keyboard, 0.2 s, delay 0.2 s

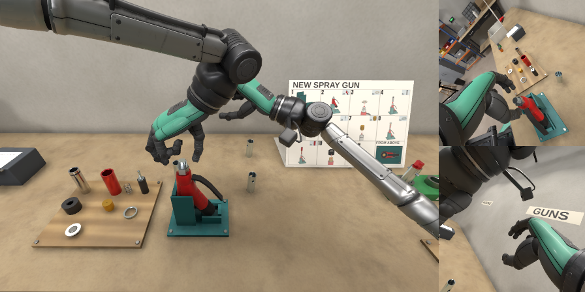R -3 198 446, -76 49 42, -43 -87 25, 45, tips 15 17 124, 23 77 125, 6 77 125, -10 40 66, -22 39 59. L -81 253 307, 0 100 0, 100 0 -1, 46, tips 15 -16 124, 24 -77 125, 6 -77 125, -10 -40 66, -22 -39 60. Base. Head 0 22. Camera 1209, 0 59 81, 100 0 0

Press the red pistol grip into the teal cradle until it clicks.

L> f13 s1
